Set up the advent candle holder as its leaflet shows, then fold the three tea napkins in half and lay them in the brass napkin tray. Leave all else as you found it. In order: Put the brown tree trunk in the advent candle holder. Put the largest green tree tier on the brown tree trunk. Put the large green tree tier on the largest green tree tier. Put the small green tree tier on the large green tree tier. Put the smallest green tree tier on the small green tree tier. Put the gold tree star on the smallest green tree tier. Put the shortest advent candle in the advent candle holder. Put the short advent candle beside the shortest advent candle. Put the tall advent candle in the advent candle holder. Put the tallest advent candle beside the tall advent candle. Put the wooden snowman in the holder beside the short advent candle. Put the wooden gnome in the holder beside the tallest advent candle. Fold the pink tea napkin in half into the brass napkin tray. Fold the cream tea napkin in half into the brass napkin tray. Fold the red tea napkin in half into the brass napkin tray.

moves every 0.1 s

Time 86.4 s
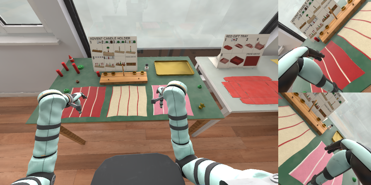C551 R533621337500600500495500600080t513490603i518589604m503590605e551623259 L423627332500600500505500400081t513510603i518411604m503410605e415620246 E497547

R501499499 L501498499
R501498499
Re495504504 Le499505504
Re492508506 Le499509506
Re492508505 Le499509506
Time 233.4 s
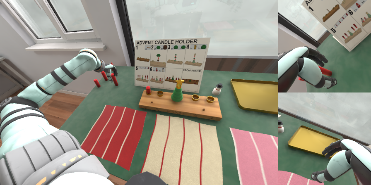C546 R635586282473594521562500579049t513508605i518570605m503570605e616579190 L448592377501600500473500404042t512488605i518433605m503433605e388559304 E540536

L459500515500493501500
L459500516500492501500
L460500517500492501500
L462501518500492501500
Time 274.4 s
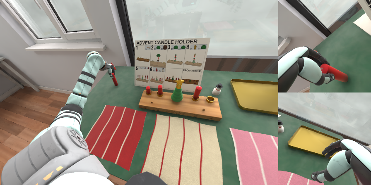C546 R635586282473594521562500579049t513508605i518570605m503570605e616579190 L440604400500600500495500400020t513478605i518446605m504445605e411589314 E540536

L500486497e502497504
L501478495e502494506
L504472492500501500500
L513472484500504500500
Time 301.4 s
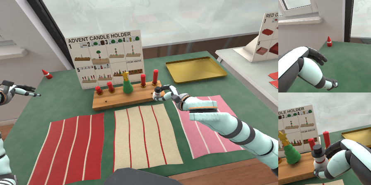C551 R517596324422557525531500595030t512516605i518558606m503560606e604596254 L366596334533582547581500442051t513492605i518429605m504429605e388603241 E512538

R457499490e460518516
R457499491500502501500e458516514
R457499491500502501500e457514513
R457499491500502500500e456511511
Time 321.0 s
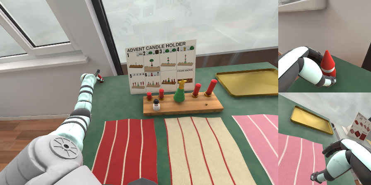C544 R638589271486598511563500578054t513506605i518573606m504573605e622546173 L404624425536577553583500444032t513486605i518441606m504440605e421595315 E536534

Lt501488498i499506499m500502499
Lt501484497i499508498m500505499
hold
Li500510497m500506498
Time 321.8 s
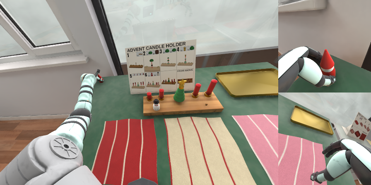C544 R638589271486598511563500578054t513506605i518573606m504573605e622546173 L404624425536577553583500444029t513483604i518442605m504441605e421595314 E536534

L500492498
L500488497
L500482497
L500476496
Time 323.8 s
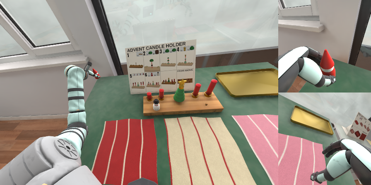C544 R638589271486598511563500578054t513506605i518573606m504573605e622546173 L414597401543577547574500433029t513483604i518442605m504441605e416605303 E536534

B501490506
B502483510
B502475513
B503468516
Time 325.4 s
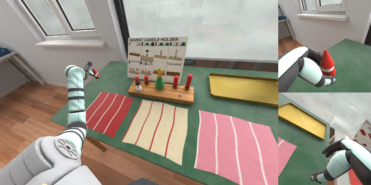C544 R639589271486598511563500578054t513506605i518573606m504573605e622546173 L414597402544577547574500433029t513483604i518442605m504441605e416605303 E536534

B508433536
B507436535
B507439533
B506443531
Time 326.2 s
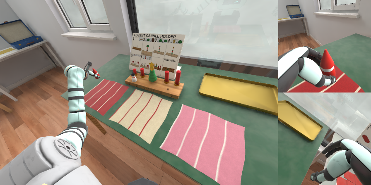C544 R638590271486598512563500578054t513506605i518573606m504573605e621546174 L414597402543577547574500433029t513483604i518442605m504441605e415605303 E536534

B503470516
B502477512
Lt500485497m500505499 B501484508
B501492505
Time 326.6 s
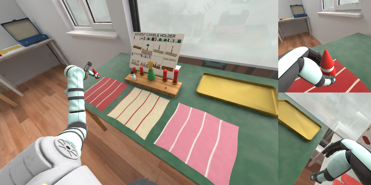C544 R638590271486598512563500578054t513506605i518573606m504573605e620546173 L414597402543577547574500433029t513483604i518442605m503441605e415605303 E536534

hold
L498501501500500500500
hold
hold
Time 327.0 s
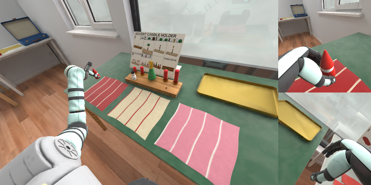C544 R639589271486598511563500578054t513506605i518573606m504573605e622546173 L414597401543577547574500433029t512483604i518442605m503441605e416605302 E536534

hold
hold
hold
hold
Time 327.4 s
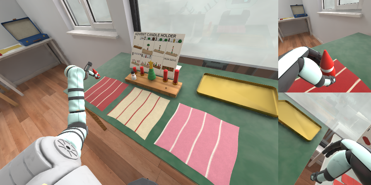C544 R638589271486598511563500578054t513506605i518573606m504573605e622546173 L414597402543577547574500433029t512483604i518442605m503441605e416605303 E536534

E493501
E472506
E444511
E425514
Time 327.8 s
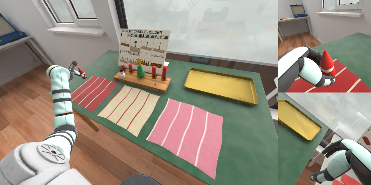C547 R631588290485598509551500586054t513506605i518573606m504573605e629545191 L390596387536577553583500444029t512483604i518442605m503441605e406604290 E528536

E427514
E451509
hold
hold
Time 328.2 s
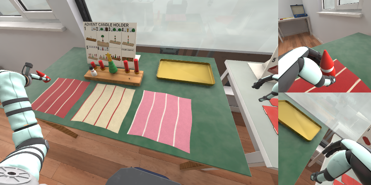C551 R616587316483598506532500595054t513506605i518573606m504573605e634544218 L360595361524577559593500462029t512483604i518442605m503441605e396603269 E515538

hold
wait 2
Lt502486497i499509498m500506498
L501498499
L506498499500501500500
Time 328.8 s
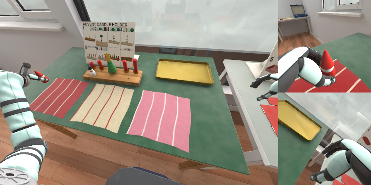C551 R616587316483598506532500595054t513506605i518573606m504573605e634544219 L360595361524577559593500463029t513483604i518442605m503441605e396603269 E515538

L513498499500502500500
L521499499500503500500
L528499499500505500500
L535499500500506500500
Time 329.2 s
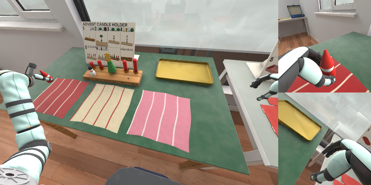C551 R616587316483598506532500595054t513506605i518573606m504573605e634544219 L369595361527577558591500458029t513483604i517442605m503441605e399605268 E515538

L540499500500507500500
L542499500500508500500
L543499500500507499500
L543499499500507499500
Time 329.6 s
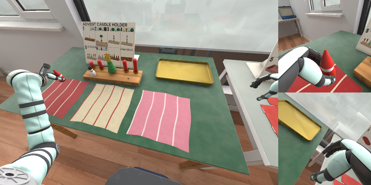C551 R616587316483598506532500595054t513506605i518573606m504573605e634544219 L387595361532577555586500449029t513483604i517442605m503441605e405610268 E515538

L543499499500508500500
L543499500500508500500
L543499500500508499500
L542499500500508499500
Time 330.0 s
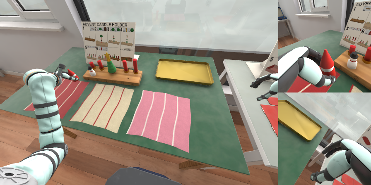C551 R616587316483598506532500595054t513506605i518573606m504573605e634544219 L404596361537577552581501441029t513483604i517442605m503441605e411613269 E515538

L542499500500507499500
L543500500500507500500
L542500501500508500500
L542501503500509499500
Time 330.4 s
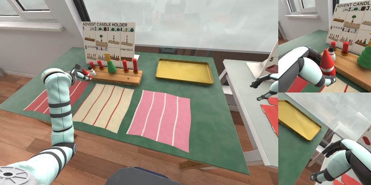C551 R616587316483598506532500595054t513506605i518573606m504573605e634544219 L426596361544577547573500431029t513483604i517442605m503441605e418615271 E515538

L542502504500509499500
L541504505501507500500t500486497
L541505507501506500500e513501506
L540506509501507500500
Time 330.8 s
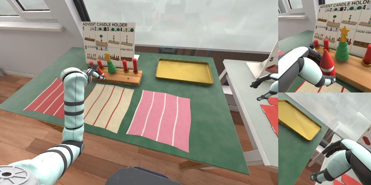C551 R616587316483598506532500595054t513506605i518573606m504573605e634544219 L446598364549577542564501424029t513483604i517442605m503441605e425616274 E515538

L539509511502507501500
L539509513502507501500
L537510513502507500500
L531510512502505500500
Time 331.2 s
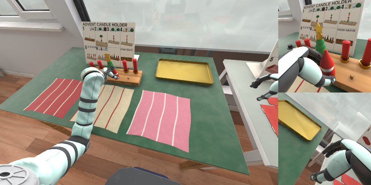C551 R616587316483598506532500595054t513506605i518573606m504573605e634544219 L464603369552576538556504417029t513483604i517442605m503441605e431616277 E515538

L524510510501504500500
L516509508
L509508506
L503504503
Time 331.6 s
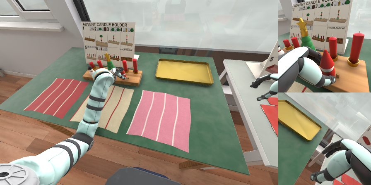C551 R615587316483598506532500595054t513506605i518573606m504573605e634544219 L472608373553576537553505415029t513483604i517442605m503441605e434615279 E515538

L500500500
hold
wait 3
L498499499
hold
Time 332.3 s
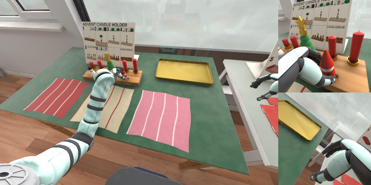C551 R616587316483598506532500595054t513506605i518573606m504573605e634544219 L472609374553576537553505415029t513483604i517442605m503441605e434615279 E515538

hold
hold
L501498500
L502498501
L504498502
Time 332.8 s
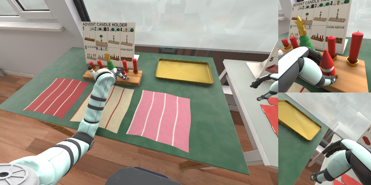C551 R616587316483598506532500595054t513506605i518573606m504573605e634544219 L473609374553576537553505415029t513483604i517442605m503441605e434615279 E515538

L506498503500500501500
L507498504
L508498504
L507499504
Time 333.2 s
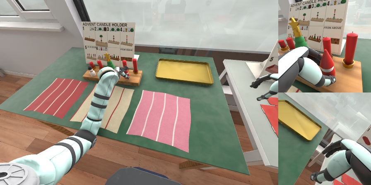C551 R615587316483598506532500595054t513506605i518573606m504573605e634544219 L476608376552577537553505415029t513483604i517442605m503441605e437614281 E515538

L505500503
L502501501
L500502499
L499502499
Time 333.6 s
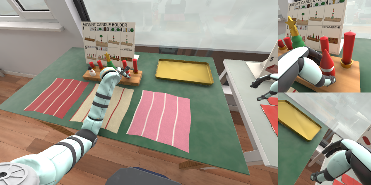C551 R615587316483598506531500595054t513506605i518573606m504573605e634544219 L478610377552577537553505415029t513483604i517442605m503441605e438614282 E515538

hold
L499500499
L499501499
L499501499
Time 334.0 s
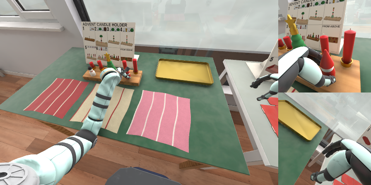C551 R616587316483598506532500595054t513506605i518573606m504573605e634544219 L478611377553577537553505415029t513483604i517442605m503441605e438614281 E515538

L499501499e496499502
L499501499
L499502500
L499502500
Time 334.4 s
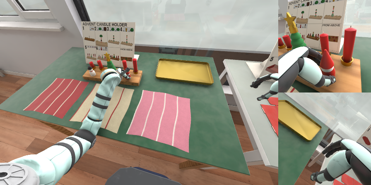C551 R615587316483598506531500595054t513506605i518573606m504573605e634544219 L478612377552577537553505415029t513483604i517442605m503441605e436614281 E515538

L499501499
L499501499t499486497
L499502499
hold
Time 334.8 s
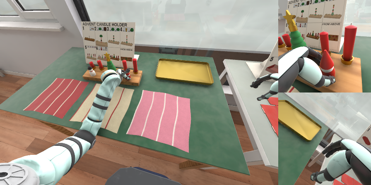C551 R615587316483598506532500595054t513506605i518573606m504573605e634544219 L477613377552577537553505415029t511483604i517442605m503441605e436614281 E515538

hold
hold
L499499499
L499500499
L499501499
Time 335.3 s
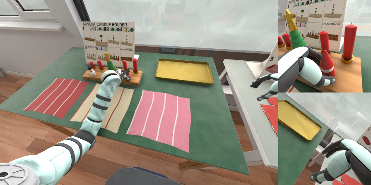C551 R615587316483598506531500595054t513506605i518573606m504573605e634544219 L477614377552577537553505415029t511483604i517442605m503441605e436614280 E515538

L499501499
L499501499t502486498
L499501500
hold
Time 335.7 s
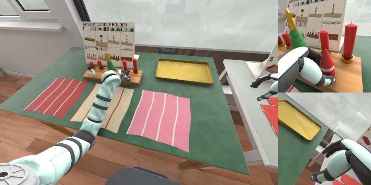C551 R615587316483598506532500595054t513506605i518573606m504573605e634544219 L477614377553576537553505415029t513483605i517442605m503441605e436615280 E515538

hold
hold
L500499499t500489498i500507499m501504499
Lt500496500i500502500m500501500
L499499500t500501500i500499500m500499500
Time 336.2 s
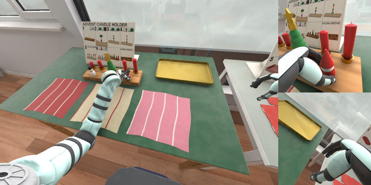C551 R615587316483598506531500595054t513506605i518573606m504573605e634544219 L478614377553577537553505415030t513484605i518441606m503441605e436614280 E515538

Lt500501500
Lt500502500i500498500m500498500
Lt500502500i500498500m500497500
Lt500505500i500493500m500494500
Lt500509500i500489500m500489500
Li500490500m500490500
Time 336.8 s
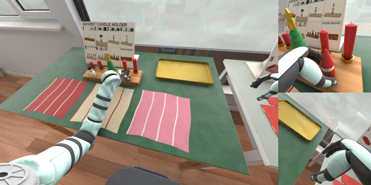C551 R615587316483598506531500595054t513506605i518573606m504573605e634543219 L477614377552577537553505415043t513490605i518434606m503434605e436614280 E515538

Lt500505500
hold
hold
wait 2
L500498499e490495505
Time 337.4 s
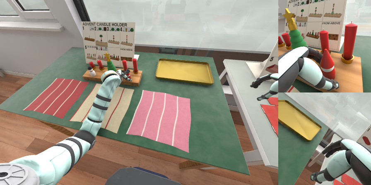C551 R615587316483598506532500595054t513506605i518573606m504573605e634544219 L477614377552577537553505415054t513495605i518428606m503428605e436614280 E515538

Lt500499500e472487512
Le462479516
Le461474518
Le464470519
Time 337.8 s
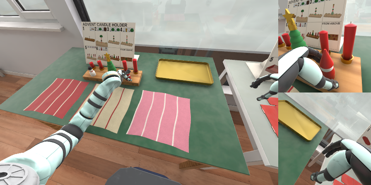C551 R616587316483598506531500595054t513506605i518573606m504573605e634544219 L478614377552577538553505415054t513494605i518428606m503428605e422607286 E515538

Le467466520
Le472462520
Le478464518
hold
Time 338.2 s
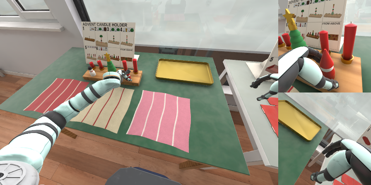C551 R616587316483598506532500595054t513506605i518573606m504573605e634544219 L478614377552576538553506415054t513494605i518428606m503428605e409592294 E515538

Le497492504
L499498499
hold
hold
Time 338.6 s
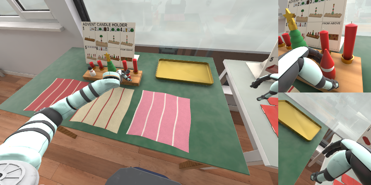C551 R616587316483598506532500595054t513506605i518573606m504573605e634544219 L477614377552577537553505415054t513494605i518428606m503428605e408590295 E515538

R495500498t500499500i500501500m499501500 L495496496
R490501497500500499500 L489493492
R485503496 L484490486
R481504495500500499500t500499500i500501500 L481487482500501501500
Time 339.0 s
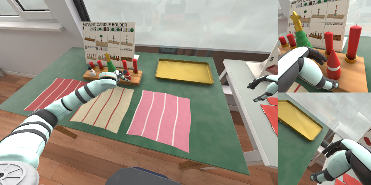C551 R612589315484599506531499595055t513506605i518573606m503573605e634544219 L473612374552576537553505415054t513494605i518428606m503428605e403588292 E515538

R476506493499500498500t500503500i500498500m500498500 L486488478498504503500
R472508493499499498500t500501500i500499500m500499500 L493489476497507506500
R471509493499499498500t500503500 L501490475496510508500t500498500i500502500m500501500e488483501
R470508493499500498500t500499500 L506492474495512510500t500500499i500500499
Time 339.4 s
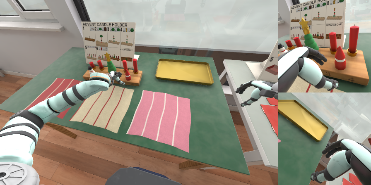C551 R602592313487599505531500595053t513507605i518573606m503572605e634547222 L470608365550581531546506411054t513494605i518428606m503428605e395582290 E515538

R470508493499500498500t500502500i500499500m500499500 L509492474494512510500t500499500i500501500
R471509492499499498500t500499500m501500500 L510492474494512510500t500493500i500504500m500503500
R471508492500499498500 L511493473495513510500t499500500i500499500m501500500
R470508492500500498500 L511493473495513510500t500501500i500499500m500499500
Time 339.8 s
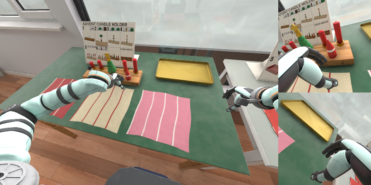C551 R589596310490599503530500595052t513507605i518572606m504572605e633551228 L473605353541590516528505404048t513491605i518430605m503429605e394577292 E515538

R470508492499500498500 L513496474495512510500
R471509493499499498500t500498500i500501500 L515499476495513510500
R471510494499499498500t500503500i500498500m499498500 L518503477497513510500
R471511493t500501500i500500499m499500500 L520506477500513509500
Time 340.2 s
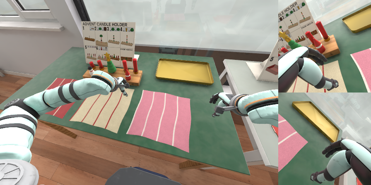C551 R574602307494600502530500595053t513506605i518572606m504572605e629558237 L480606340527596503507501400052t513493605i518429605m503428605e398575296 E515538

R472512494499500498500t500503500i500498500m500499500 L521508477501513509500
R473514496499500497500t500499500i500501500m500501500 L522510478500513510500
R474516498499500498500 L523511479500513510500
R475517498499500498500 L523512479501513509500
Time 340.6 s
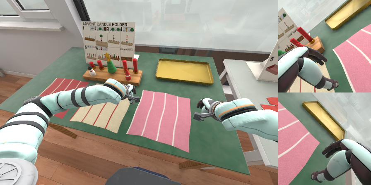C551 R562609305497600501530500595051t513507605i518571606m503572605e623566248 L489611331512599500486502401052t513493605i518429605m503428605e407579300 E515538

R478515498 L520510481501511508500
R482511499500500499500 L516507484500509507500
R487508499500500499500 L512505488500507505500
R491506498500500499500 L509503492500505503500
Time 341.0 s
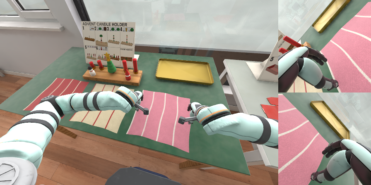C551 R554615305500600500530500595052t513507605i518572606m503572605e617572254 L496615324501600500472501404052t513493605i518429605m503428605e415582303 E515538

R495502498 L504501495
R498499499
hold
L500498499
R500499499 L500499499
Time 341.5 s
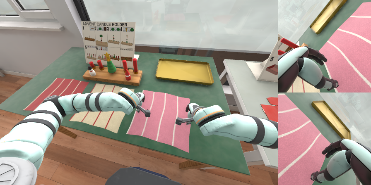C551 R553616305500600500530500595052t513507605i518572606m503572605e616573255 L498616323500600500470500405052t513493605i518429605m503428605e416583303 E515538

R500503499 L500502499
R501507499 L501506499
R501509499 L501508499
R500509499 L500509499
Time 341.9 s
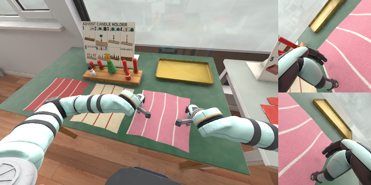C551 R553619305500600500530500595052t513507605i518572606m503572605e616575254 L498619323500600500470500405052t513493605i518429605m503428605e416584303 E515538

R499508499500500500500 L500508499
R500507499 L500506499
R500504499 L500505499
R499503499 L500503499
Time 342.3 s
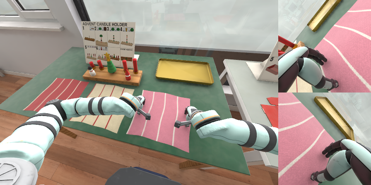C551 R553623305500600500530500595052t513507605i518572606m503572605e615577253 L498623323500600500470500405052t513493605i518429605m503428605e416586301 E515538

R499502499 L499502499
R500502499 L499502499
hold
Rt500505500i500497500m500498500
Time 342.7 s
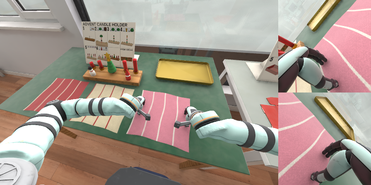C551 R553623306500600500530500595052t513507605i518572606m503572605e615578253 L498623323500600500470500405052t513493605i518429605m503428605e416587301 E515538

Rt500510500i500493500m500496500
Rt501512499i500492500m500495500 Lm500501500
hold
Rt500508499m500496500
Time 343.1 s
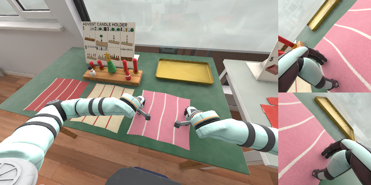C551 R553623306500600500530500595040t513515604i518566606m503568605e615577253 L498623323500600500470500405052t513493605i518429605m504428605e416587301 E515538

Rt500505499i500495499m500495500 Lt499501499
Rt500502500
Rt500501500
Ri500499500m500496500 Lm500501501
Rt499500500 Lt500497501i500502500m500502501
